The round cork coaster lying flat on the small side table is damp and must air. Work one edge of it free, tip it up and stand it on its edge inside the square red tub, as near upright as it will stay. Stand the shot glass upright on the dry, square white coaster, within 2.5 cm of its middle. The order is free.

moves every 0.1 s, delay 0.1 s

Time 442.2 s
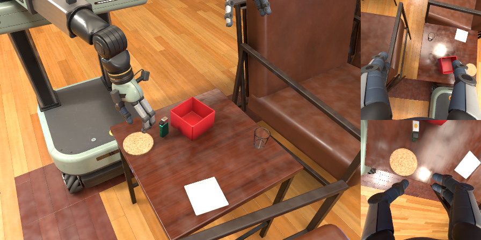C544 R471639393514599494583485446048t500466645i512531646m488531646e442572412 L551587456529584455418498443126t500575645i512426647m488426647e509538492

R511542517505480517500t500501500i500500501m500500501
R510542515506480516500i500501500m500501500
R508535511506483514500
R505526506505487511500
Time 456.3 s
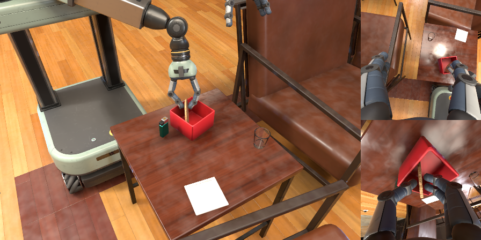C544 R505650428511592463599487496013t500484645i512514647m488514646e475586456 L551587456529584455418498443126t500575645i512426647m488426647e509538492

hold
hold
hold
hold
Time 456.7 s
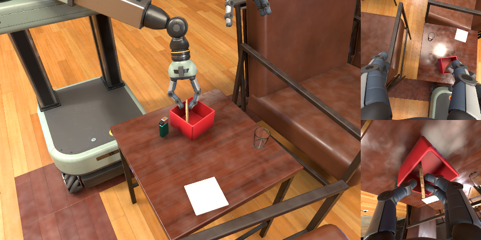C544 R505650428511592463599487496015t500483645i512516647m488515646e475586456 L551587456529584455418498443126t500575645i512426647m488426647e509538492

R500496499t500498500i500502499m500503500 L500504495500499500500t500488500i500512500m500512500
R499491499 L500511489500498500500
R498481500i500502500m500502500 L502522479500496500500t500489500i500511500m500511500
R495473498t500494500i500506500m500506500 L503532470501496500500t500493499i500510499m500510499
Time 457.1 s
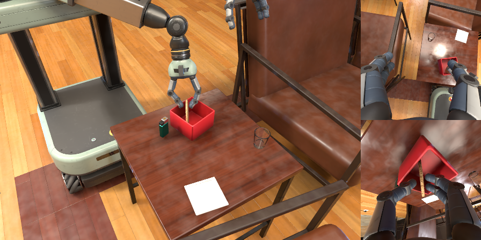C544 R505649428511592463599487496018t500482645i512517646m488518646e475585455 L551590454530584455419498442110t500564646i512437647m488437647e509539491

R484469489t500482500i500518500m500517500 L504539463501495499500t500494500i500511500m500511500
R471470477t500477500i500523500m500522500 L504543460500495499500t500494500i500511500m500511500
R461474467m500518500 L504544459500495499500t500494500i500512500m500512500
R456479463 L505545458500496500500t500493500i500505500m500505500
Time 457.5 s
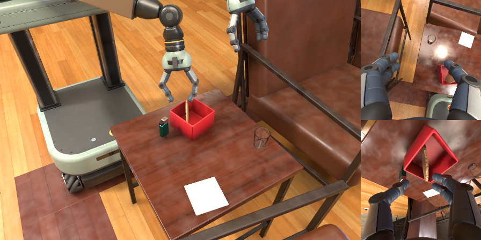C544 R499639424511592463599486496053t500464646i512534647m488534647e470577453 L553603442533585458422499437091t500557646i512449647m488449647e510549481

R454483461 L505545458500496500500t500492500i500505500m500505500
R453484460 L505545459500496499500t500491500i500503500m500503500
R452486460 L505545459500495499500t500502500i500502500m500502500
R451487460 L505546459500495499500t500498500i500506500m500506500
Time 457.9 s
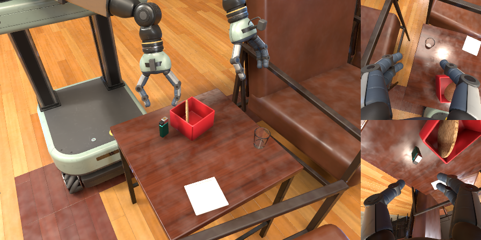C544 R484633410512592463599486496065t500458645i512541646m488541647e456572443 L555619428535585460425499433076t500548646i512455647m488455647e513561468

R451488460 L505546460500495499500t500497500i500501500m500501500
R452488459 L505546461500495499500
R452488460 L505546462500495500500t500496500i500502500m500502500
R452488460 L505544465499496500500t500498500i500499500m500499500
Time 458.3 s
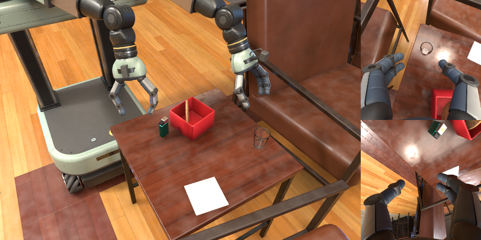C544 R468629396512592463599486496066t500458645i512541646m488541647e441568432 L557635415538584462430500429072t500546646i512457647m488457647e515575455

R453489461 L505535473499496499500
R456490463 L503525482500497499500
R464492470 L502514490
R474494479 L500506496500499500500
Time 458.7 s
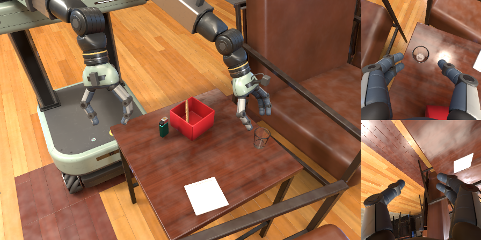C544 R452626383512592463599486496066t500458645i512541646m488541647e428565422 L559646406540584464433500426071t500545646i512457647m488457647e517586445

R486496488
hold
L500499500
R499499500
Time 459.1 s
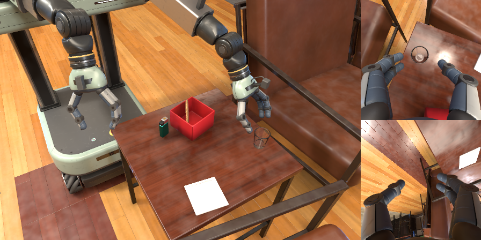C544 R448625379511592463599486496066t500458645i512541646m488541647e423564418 L559647405540584464433500426071t500545646i512457647m488457647e517588443

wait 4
L500498500
hold
hold
hold
L501502499t500496500i500504500m500504500
L501505499t500497500i500503500m500503500
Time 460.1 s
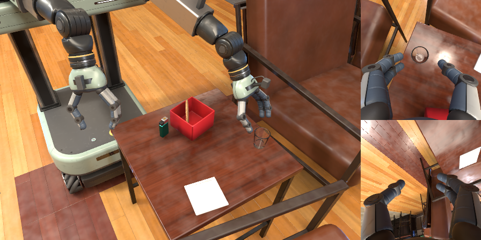C544 R448625379511592463599487496066t500458645i512541646m488541647e423564418 L559647406540584464433500426071t500545646i512457647m488457647e517588443

L503512497t500497500i500503500m500503500
L504517496t500496500i500503500m500503500
L506520495t500500499i500501500m500501500
L506520495t500500499
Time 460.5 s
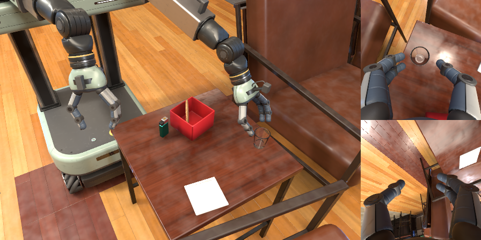C544 R448625379511592463599486496066t500458645i512541646m488541647e423564418 L560651405540584464433500426064t500541646i512460647m488460647e518591442

L506518495t500501500
L505516495t500494500i500506500m500506500
L504513496t500499500i500501500m500501500
L503508497t500495500i500504500m500504500
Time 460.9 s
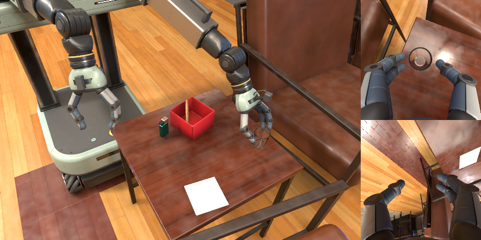C544 R448625379511592463599487496066t500458645i512541646m488541647e423564418 L562657403540584464433500426061t500540645i512461647m488461647e520596441

Lt500495500i500505500m500505500
Lt500495500
Lt500495500i500505500m500505500
Lt500495500i500505500m500505500
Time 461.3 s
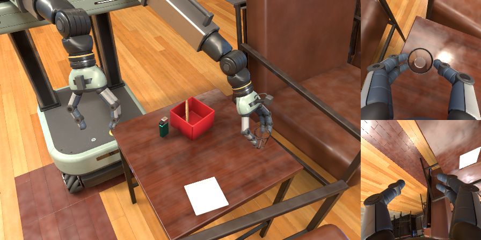C544 R448625379511592463599487496066t500458645i512541646m488541647e423564418 L563660402540584464433500426050t500534645i512467647m488467647e521598440

Lt500495500i500505500m500505500
Lt500495500i500505500m500505500
Lt500499500i500501500m500506500
Lm500506500
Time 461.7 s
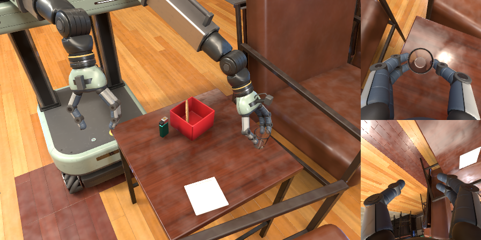C544 R448625379511592463599487496066t500458645i512541646m488541647e423564418 L563660402540584464433500426041t500530646i512470647m488472647e521598440

Lt500496499i500504499m500502499
Lt500491498i500507498m500504498
Lt500490497
Lt500491498m500505499
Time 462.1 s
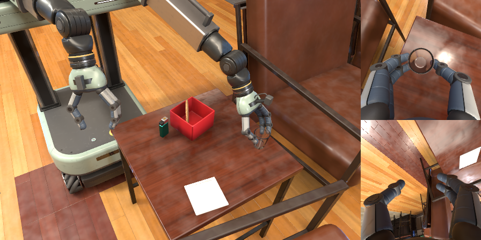C544 R448625379511592463599487496066t500458645i512541646m488541647e423564418 L563660402540584464433500426040t500529645i512471647m488473646e521598440

Li500507499
Lt500491498i500508499m500507499
Lt500490497i500509498
Lm500508498
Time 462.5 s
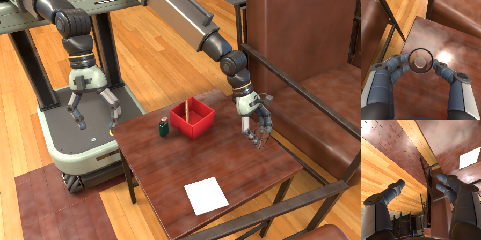C544 R448625379511592463599487496066t500458645i512541646m488541647e423564418 L563660402540584464433500426039t500529645i512471647m488473647e521598440

Lt500489497
L498496499i500509498
L496490497500502500500
L489484490500504500500
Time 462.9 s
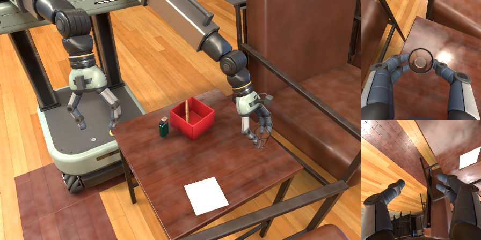C544 R448625379511592463599487496066t500458645i512541646m488541647e423564418 L563659402540584464433500426039t500528645i512471647m488474647e521598440

L479479480500506500500
L469479470501507500500
L462481463501508500500
L458485459500508500500
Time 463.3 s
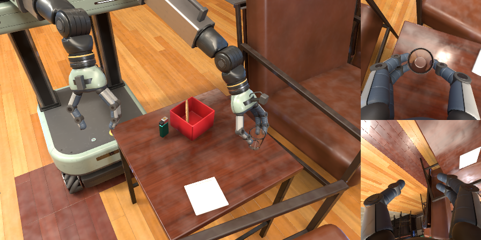C544 R448625379511592463599487496066t500458645i512541646m488541647e423564418 L556653395538584461428500430039t500528645i512471647m488474647e517593436

L456489457500508501500
L456493456500508501500
L456495456500508500500
L455497456500509500500
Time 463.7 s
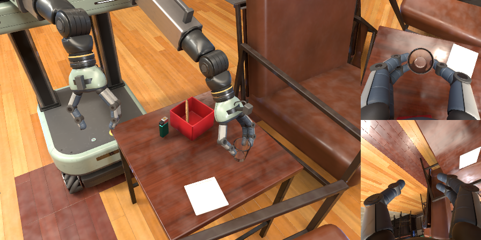C544 R448625379511592463599487496066t500458645i512541646m488541647e423564418 L543650382534585459423500436039t500528645i512471647m488474647e507590426

L455499456499509500500
L456502457499509500500
L458505458499509500500
L464508465499509500500
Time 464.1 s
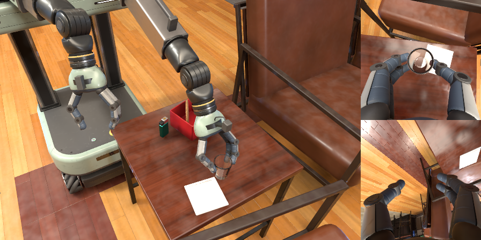C544 R448625379511592463599487496066t500458645i512541646m488541647e423564418 L527650365529584455416500446039t500528645i512471647m488474647e497590414

L474509475499508500500
L484508485
L492504493500503500500
hold
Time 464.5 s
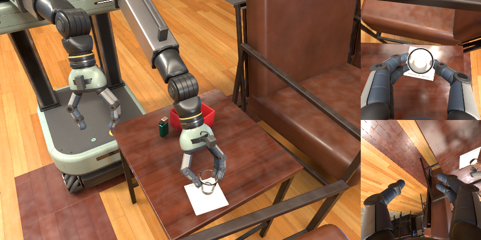C544 R448625379511592463599486496066t500458645i512541646m488541647e423564418 L518653356526584452412500452039t500528645i512471647m488474647e491593407

hold
hold
L500501500
L501503500
L501507500
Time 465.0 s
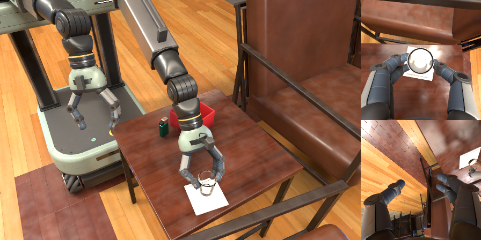C544 R447625379511592463599486496066t500458645i512541646m488541647e423564418 L518653356525584452412500453039t500528645i512471647m488474647e491594406

L501510500
L500511501
L500509500
L500506500
